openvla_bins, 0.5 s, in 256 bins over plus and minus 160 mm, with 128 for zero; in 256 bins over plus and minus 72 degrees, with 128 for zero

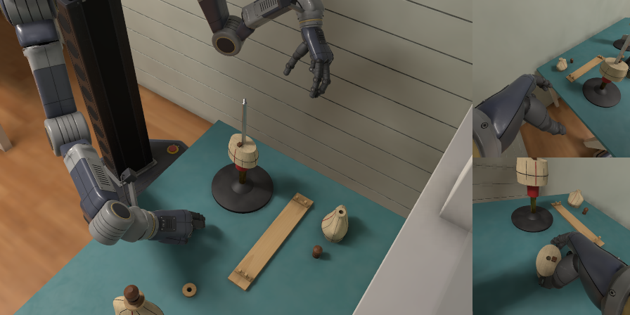R -139 159 1115, -3 25 97, 100 -5 5, 74, tips 15 5 125, 23 104 125, 6 85 125, -10 40 66, -21 39 60. L 168 -196 1197, -34 78 52, -61 -61 51, 92, tips 15 7 124, 23 -100 125, 7 -100 125, -10 -40 66, -21 -39 60. Base. Camera 989, 1 -64 -77

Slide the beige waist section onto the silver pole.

128 128 128 128 128 128 137 128 141 128 128 119 130 128 122 127 128 128 126 129 128 126 128 128 128 128 128 128 244 128 128 128 128 128 128 128 128 128 128 128 128 128 128 128 128 128 128
